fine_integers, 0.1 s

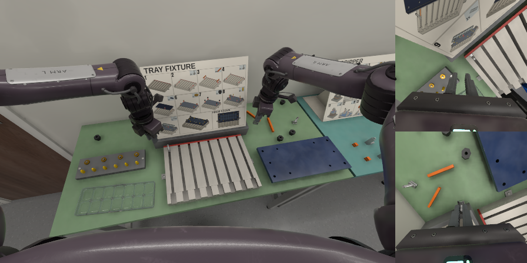R 613 -274 103, 1 0 -100, -98 20 -1, 6. L 481 178 137, 0 0 -100, -57 -82 0, 18. Base. Head 0 54. Camera 131 0 670, 58 0 -81, 0 -100 0
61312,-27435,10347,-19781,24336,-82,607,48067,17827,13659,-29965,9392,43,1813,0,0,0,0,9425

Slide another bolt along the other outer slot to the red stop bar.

56871,-26577,11917,-17525,26098,75,0,48070,17804,13667,-29952,9387,45,1813,5,-8,-2,-2,9425
